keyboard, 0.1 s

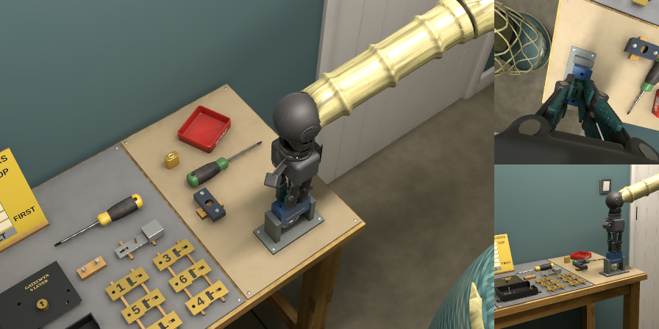R 85 1133 766, 1 100 0, -59 0 81, 18. Camera 1262, 0 80 59, 100 0 0

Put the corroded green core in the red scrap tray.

> r10 w1 x11
